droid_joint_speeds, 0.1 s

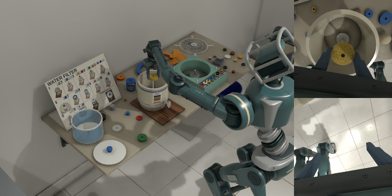R joints 111 87 -94 118 -81 105 -147, 339 -398 927, 0 0 -100, 0 -100 0, 110. L joints 98 27 -86 43 90 -100 1, 625 287 934, 1 0 -100, -26 -96 0, 51. Torso joints 269. Base. Camera -846 1352 2297, 63 -44 -64, -57 -82 0

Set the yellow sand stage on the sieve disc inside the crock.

[0.00, 0.01, 0.00, 0.00, 0.00, 0.00, -0.01, 0.00, -0.08, 0.02, 0.01, 0.04, -0.03, 0.07, 0.02, 0.57, 0.000, 0.000, 0.000, 0.00]
